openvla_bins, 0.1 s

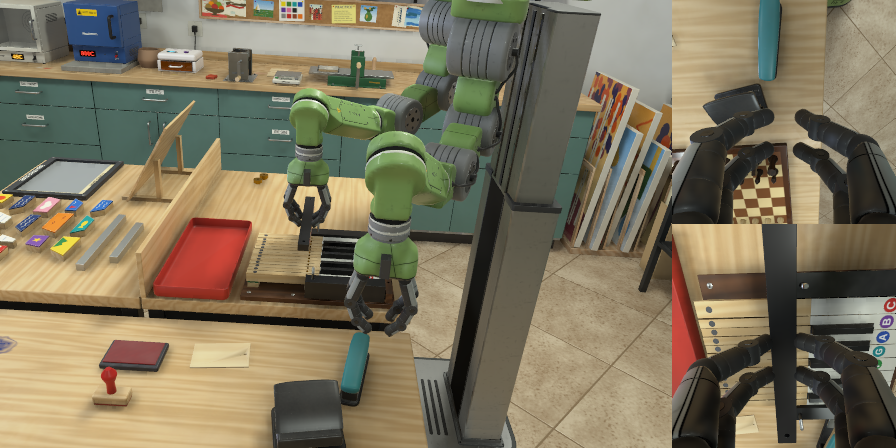R -67 -14 1269, -5 89 46, 100 6 0, 17, tips 18 -17 146, 18 17 146, -18 17 146, -18 -16 146. L 67 147 846, -5 89 45, 99 10 -8, 18, tips 19 17 147, 18 -17 146, -18 -17 146, -18 17 146. Base. Camera 677, 6 -89 -45

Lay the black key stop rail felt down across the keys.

131 135 123 129 129 127 5 128 128 128 128 128 128 128 128 128 128 128 128 128 128 128 128 128 128 37 128 128 128 128 128 128 128 128 128 128 128 128 128 128 128
